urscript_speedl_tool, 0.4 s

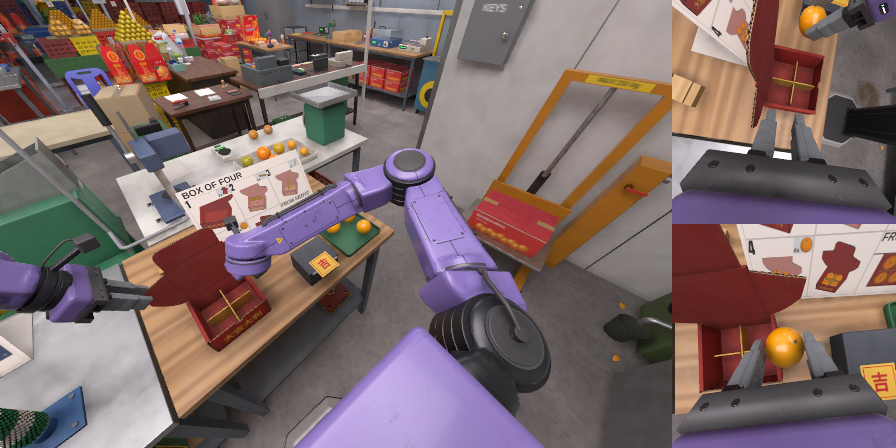R -231 510 340, -34 83 44, 70 -9 71, 54. L -412 447 215, 35 88 33, 70 -1 -71, 24. Base. Head -38 46. Camera 1480, 0 72 69, 100 0 0

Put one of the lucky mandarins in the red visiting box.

speedl(in_tool([0.035, -0.213, 0.068, 0.10, -0.03, 0.10]), a=5) # right
rq_move(115) # right
speedl(in_tool([0.000, 0.000, 0.000, 0.00, 0.00, 0.00]), a=5) # left
rq_move(190) # left
set_base([0.000, 0.000, 0.000])
set_head([0.00, 0.00])
